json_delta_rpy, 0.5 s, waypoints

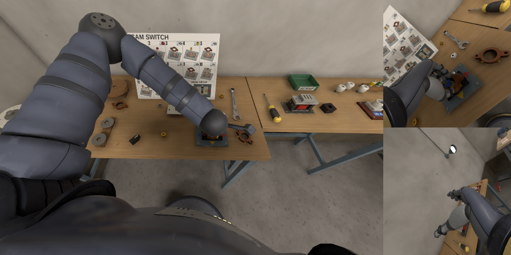R 357 -444 1327, 90 43 -4, 43 -90 0, 96, tips 15 -12 123, 21 106 124, 4 106 125, -13 107 122, -28 104 102. L 441 1 914, 1 2 -100, -100 -2 -1, 29, tips 15 -25 124, 21 -68 125, 4 -69 125, -13 -66 122, -28 -67 110. Head 14 56. Camera 119 17 1394, 54 13 -83, 24 -97 0

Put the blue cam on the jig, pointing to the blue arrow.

{"right": {"position": {"x": 0.3, "y": 0.0, "z": 0.0}}, "left": {"position": {"x": 1.1, "y": 0.2, "z": 32.1}, "rotation": {"roll": 0.1, "pitch": 0.1, "yaw": 0.0}, "grip": 0.32, "thumb": {"thumb_x": 0.5, "thumb_y": 0.7, "thumb_z": 0.5}, "index": {"index_x": -0.7, "index_y": -1.6, "index_z": 0.1}, "middle": {"middle_x": 0.0, "middle_y": -1.0, "middle_z": 0.0}, "ring": {"ring_x": 0.0, "ring_y": -3.7, "ring_z": 0.0}, "little": {"little_x": 0.0, "little_y": -5.2, "little_z": 0.0}}, "head": {"pan": -0.1, "tilt": 0.0}}
